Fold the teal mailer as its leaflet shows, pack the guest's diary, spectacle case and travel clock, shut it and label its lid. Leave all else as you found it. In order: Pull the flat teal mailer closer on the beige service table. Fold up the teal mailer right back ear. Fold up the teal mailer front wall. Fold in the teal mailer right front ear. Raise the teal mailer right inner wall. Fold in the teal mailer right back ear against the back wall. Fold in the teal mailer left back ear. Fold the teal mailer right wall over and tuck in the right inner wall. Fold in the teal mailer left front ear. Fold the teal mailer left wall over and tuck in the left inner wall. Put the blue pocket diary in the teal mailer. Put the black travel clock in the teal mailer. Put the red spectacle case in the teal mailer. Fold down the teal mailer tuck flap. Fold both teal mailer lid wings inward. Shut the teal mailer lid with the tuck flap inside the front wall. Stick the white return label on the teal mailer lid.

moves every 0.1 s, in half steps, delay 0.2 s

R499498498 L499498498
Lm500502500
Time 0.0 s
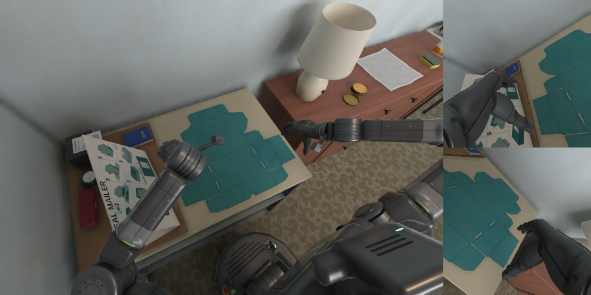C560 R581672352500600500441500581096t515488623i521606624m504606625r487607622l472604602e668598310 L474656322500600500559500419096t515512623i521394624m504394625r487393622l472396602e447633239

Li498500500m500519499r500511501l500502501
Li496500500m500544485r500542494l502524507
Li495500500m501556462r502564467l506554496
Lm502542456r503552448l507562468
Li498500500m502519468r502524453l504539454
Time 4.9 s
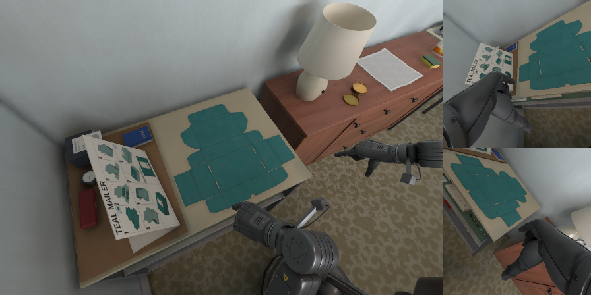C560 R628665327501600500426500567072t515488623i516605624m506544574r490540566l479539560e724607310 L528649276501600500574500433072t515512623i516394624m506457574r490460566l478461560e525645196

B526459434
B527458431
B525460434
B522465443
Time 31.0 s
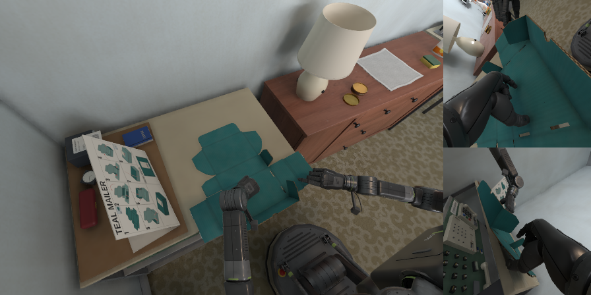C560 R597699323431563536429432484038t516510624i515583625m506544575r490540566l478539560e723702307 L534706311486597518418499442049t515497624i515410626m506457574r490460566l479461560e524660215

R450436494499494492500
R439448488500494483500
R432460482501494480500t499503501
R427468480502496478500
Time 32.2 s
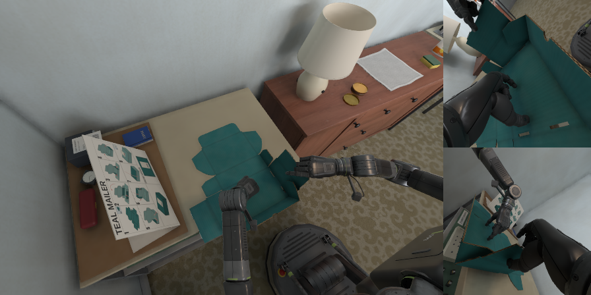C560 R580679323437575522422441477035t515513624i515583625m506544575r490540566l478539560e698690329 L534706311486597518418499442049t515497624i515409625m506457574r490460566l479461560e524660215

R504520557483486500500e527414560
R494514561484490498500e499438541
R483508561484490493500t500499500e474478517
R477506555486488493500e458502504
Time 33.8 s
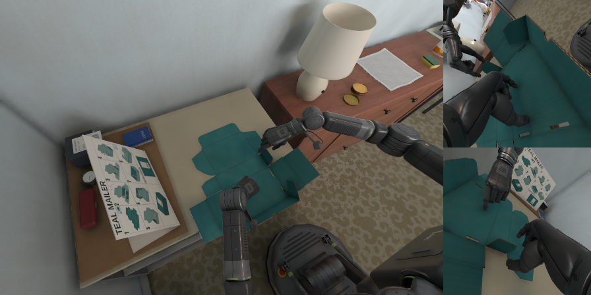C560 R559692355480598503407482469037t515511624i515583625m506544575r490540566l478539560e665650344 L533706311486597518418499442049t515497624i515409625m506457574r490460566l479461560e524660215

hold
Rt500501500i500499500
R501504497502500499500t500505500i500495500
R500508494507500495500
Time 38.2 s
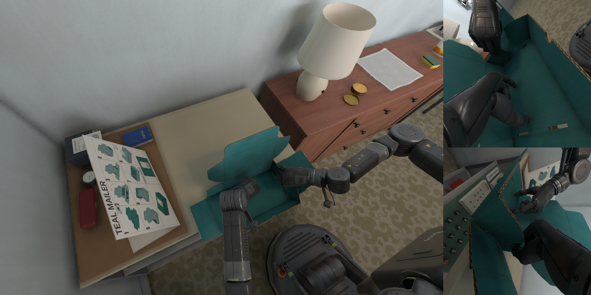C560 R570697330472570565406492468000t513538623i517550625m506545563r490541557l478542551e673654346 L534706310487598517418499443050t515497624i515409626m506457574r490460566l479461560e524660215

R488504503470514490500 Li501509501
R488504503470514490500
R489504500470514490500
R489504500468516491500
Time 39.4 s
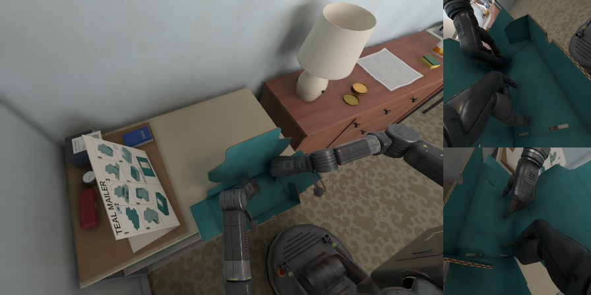C560 R565697329498598520400498501000t514538623i517550625m506545563r490543556l478542551e665652343 L534706310487598517417499444049t515497624i515410626m506457574r490460566l479461560e524660215

R500514489t509524489
R501516491497500499500
R499514492
Li501508501
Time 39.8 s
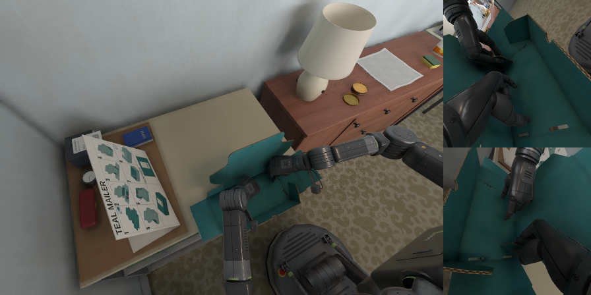C560 R564698328500599514400499504000t514538623i517550625m506545563r490543556l478542551e664653342 L534706310487598517417499444049t515497624i515410625m506457574r490460566l479461560e524660215

hold
hold
L493494499t500497500i500509501
L490468496493494505500t500491500i500512500
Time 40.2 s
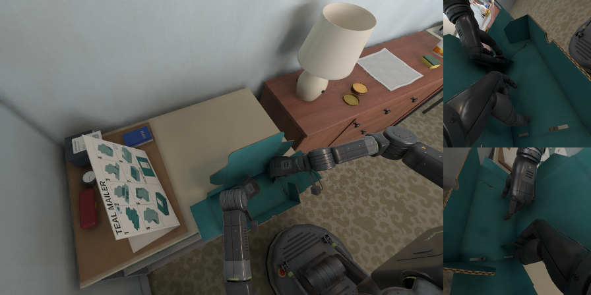C560 R564699327499599514400499504000t514538623i517550625m506545563r490543556l478542551e664654342 L534706310487598517417499444049t515497624i515410625m506457574r490460566l479461560e524660215

L482456488497476497500t500488500i500511500
L476462477498458490500t500489500i500504500
L473472470500450485500t500498500i500504500e495458446
L473474470501448482500t501488499i501515498m500500498r500500498l500499498e497454445
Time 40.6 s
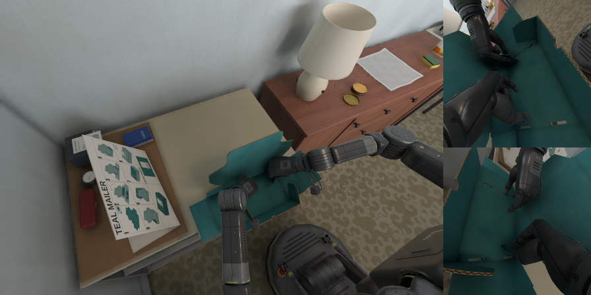C560 R564699327499599514400499504000t515538623i517550625m506545563r490543556l478542551e664654342 L531700308487598513425498434034t515488624i515422625m506457574r490460566l479461560e523657213

L472472473501448480500t500499500i500501500m500500501r499500500l500499500e501454448
L475474476501450480500t501492499i501506499m500499500r500500499
L475474476500450483500t500503500i500493500m500500501r500500501l500500501
L475474476500450483500t500502500
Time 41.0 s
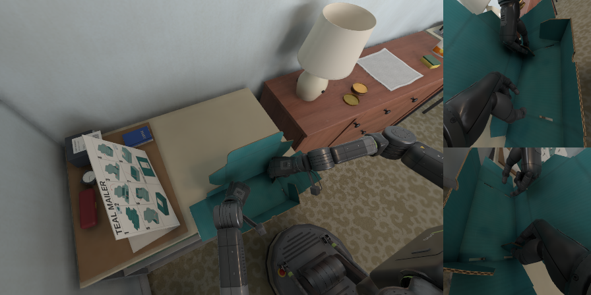C560 R564699327499599514400499504000t515538623i517550625m506545563r490543556l478542551e664654342 L525695302496599510456507411023t515481624i515429625m506457574r490460566l479460559e523648201

L473472476501450482500i499495501l500501500
L476474477501450482500
L473476481501450482500
L469480487502450484500
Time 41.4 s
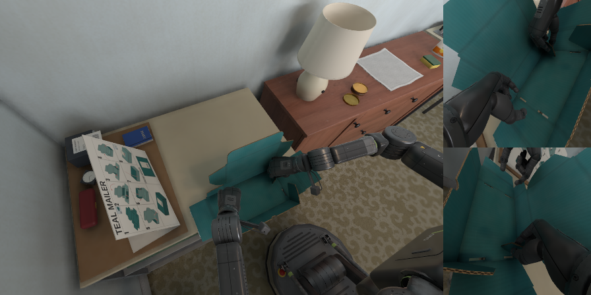C560 R564699327499599514400499504000t515538623i517550625m506545563r490543556l478542551e664654342 L519689296506599511493511401027t515482624i515424625m506457574r490460566l479461560e524637192

L460490501507450486500
L450504516511448489500
L444512522513448490500
L445514529513450490500
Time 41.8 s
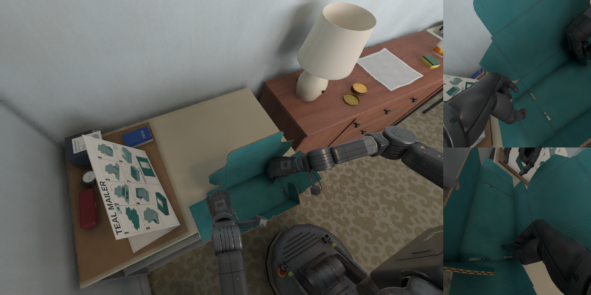C560 R564699327499599514400499504000t515538623i517550625m506545563r490543556l478542551e664654342 L511686295512598518531513406027t515483624i515424626m506457574r490460566l479461559e526629188

L456524535509466494500
L468538539504482499500
L489550526
L511552506500496500500
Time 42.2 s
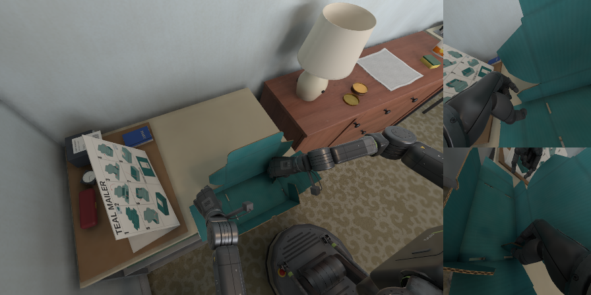C560 R564699327499599514400499504000t515538623i517550625m506545563r490543556l478542551e664654342 L501691302510595529558517421027t515483624i515424626m506457574r490460566l479461559e524636192

L533532474497494497500
L548510453495488493500
L553496461493472488500
L557496481493458481500
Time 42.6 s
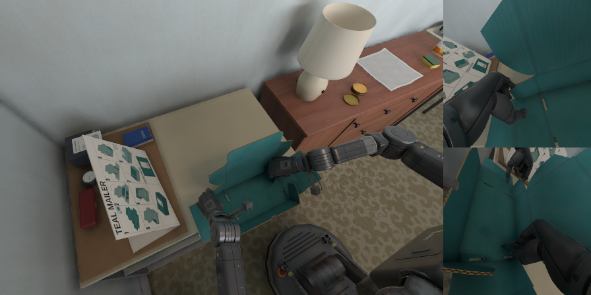C560 R564699327499599514400499504000t515538623i517550625m506545563r490543556l478542551e664654342 L504700301511595528563515424028t515483624i515423626m506457574r490460566l479461559e524642194

Rt509524489 L553496498495452478500i500502499
L552494507498448479500
L550494512500448478500
L547494515503450480500i501502500e497556540
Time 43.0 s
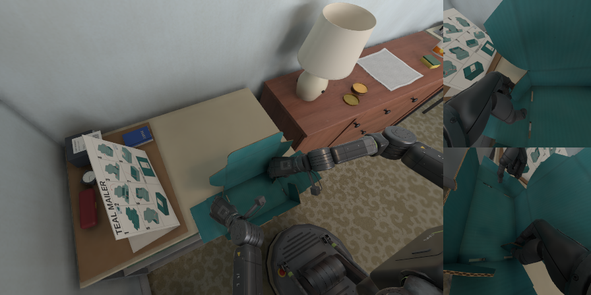C560 R564699327499599514400499504000t515538623i517550625m506545563r490543556l478542551e664654342 L515699297515595528584503447028t515483624i515423625m506457574r490460566l479461559e525639192

L544494523505450481500
L541496533508450482500
L538496541508448484500
L534496547510448487500
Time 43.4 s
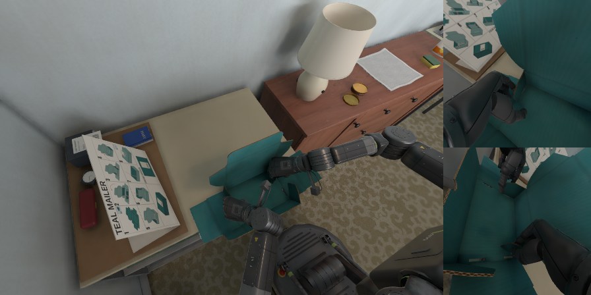C560 R564699327499599514400499504000t515538623i517550625m506545563r490543556l478542551e664654342 L524698301516591537598491482028t515483624i515424625m506457574r490460566l479461559e524652200

L527498560512450493500
L520498565513456499500
L509492522501488502500
L500484472488524503500
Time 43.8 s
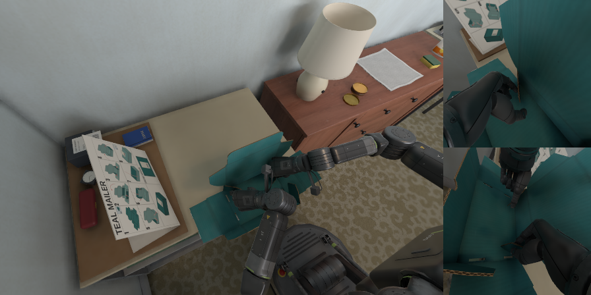C560 R564699327499599514400499504000t515538623i517550625m506545563r490543556l478542551e664654342 L530698313506587550597483518028t515483624i515424625m506457574r490460566l479461559e528669218

L494476447483542507500
L492472449482544509500e474434435
L493466462481542512500
L497462471483542516500i500499500
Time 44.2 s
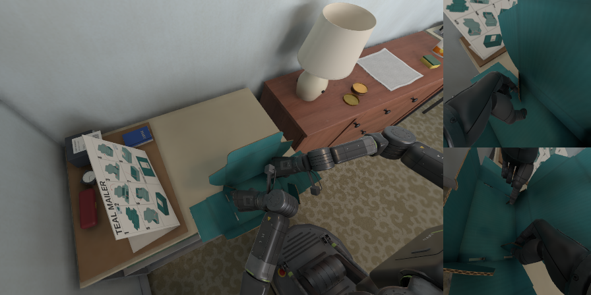C560 R564699327499599514400499504000t516538623i517550625m506545563r490543556l478542551e664654342 L530695307510591541599488503027t515483624i515425625m506457574r490460566l479461559e527667217

L496460474483542518500
L494462474485542517500
L491474484488548518500
L490486496490556519500
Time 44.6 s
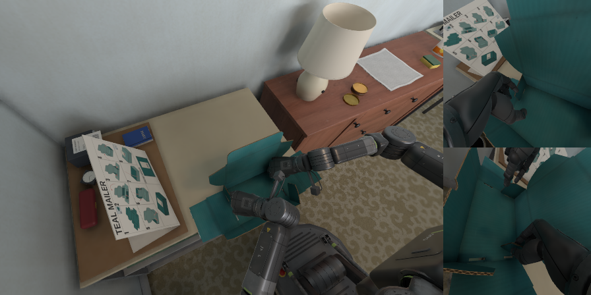C560 R564699327499599514400499504000t516538623i517550625m506545563r490543556l478542551e664654342 L528687300509596526596498473028t515483624i515424625m506457574r490460566l479461559e523654208

L489492500492560518500
L491492499492560518500
L491494499492560518500
L492494501494560517500
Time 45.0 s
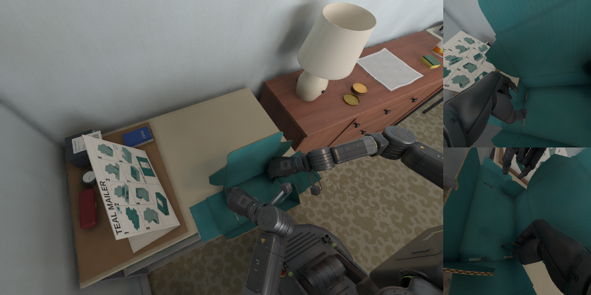C560 R564699327499599514400499504000t516538623i517550625m506545563r490543556l478542551e664654342 L526684298504599516576507436028t515483624i515424625m506457574r490460566l479461559e523644199

L489494500494560517500
L491494499492560518500
L491494499492560518500
L491494499492560518500
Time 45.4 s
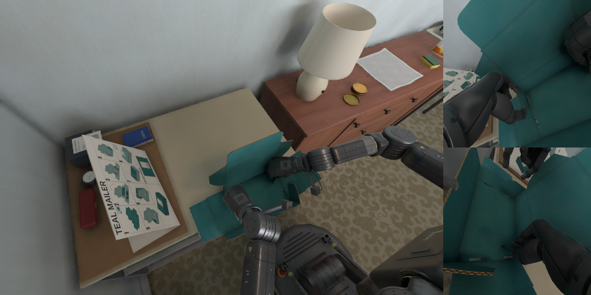C560 R564699327499599514400499504000t516538623i517550625m506545563r490543556l478542551e664654342 L523683298497599510540511409028t515483624i515424625m506457574r490460566l479461559e524636193

L492494501495560519500
L494498500497562519500
L496504501499562518500
L497508503500562517500
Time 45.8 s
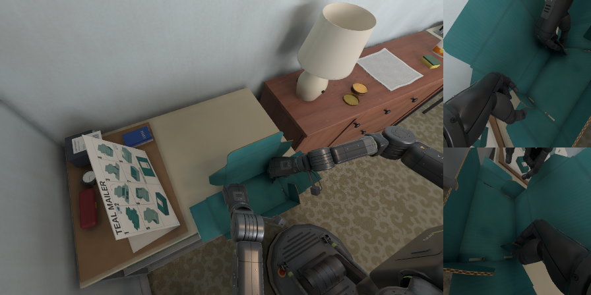C560 R564699327499599514400499504000t516538623i517550625m506545563r490543556l478542551e664654342 L521683298487599509495508400028t515483624i515424625m506457574r490460566l479461559e524635192

L497508503502560516500
L499508503504556516500
L501504502503536512500
L501500502500514504500
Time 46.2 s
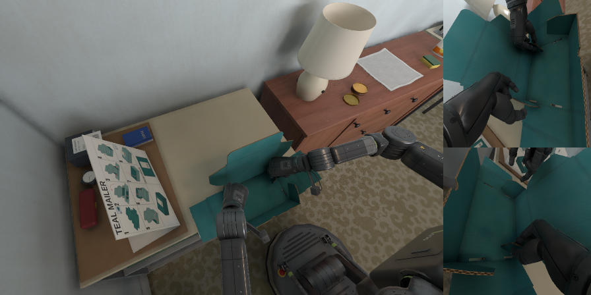C560 R564699327499599514400499504000t516538623i517550625m506545563r490543556l478542551e664654342 L519684299481597517451506413028t515483624i515424625m506457574r490460566l479461559e524638194

hold
L502498499500500500500
L502498499
L502500499501504502500
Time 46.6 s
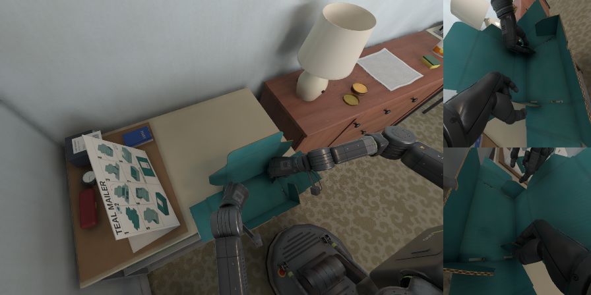C560 R564699327499599514400499504000t516538623i517550625m506545563r490543556l478542551e664654342 L519685299480596520441505419028t515483624i515424625m506457574r490460566l479461559e523640196

L499504503501526508500
L497510503501546513500
L495526509503544512500
L494542513504532509500
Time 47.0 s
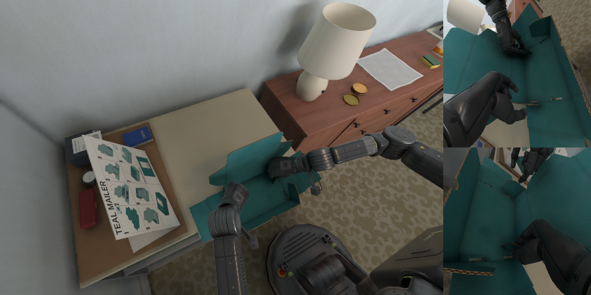C560 R564699327499599514400499504000t516538623i517550625m506545563r490543556l478542551e664654342 L519686299479595523431503428028t515483624i515424625m506457574r490460566l479461559e523641196

L493554516504522505500e499528524
L493556516503516503500
L496534510503510503500
L501512502
